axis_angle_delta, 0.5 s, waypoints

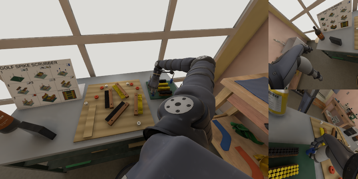R 294 -581 55, 0 1 -100, -23 97 1, 15, tips 15 30 124, 24 59 125, 6 61 125, -11 43 56, -22 42 51. L 401 303 462, 0 0 -100, -100 0 0, 96, tips 15 12 123, 21 -106 124, 4 -106 125, -13 -107 122, -28 -104 102. Base. Head -52 44. Camera 101 -65 603, 44 -57 -70, -79 -61 0

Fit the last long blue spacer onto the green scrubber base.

right position: 0.0 0.0 0.3; rotation: -0.68 -0.70 0.23 0.1; gripper: 2.0; thumb: 0.0 -0.3 0.0; index: 0.0 0.3 0.0; middle: 0.0 0.3 0.0; ring: 0.0 0.0 0.0; little: 0.1 0.0 0.1
left position: 0.0 0.0 0.0
base: 0.0 0.0 0.0
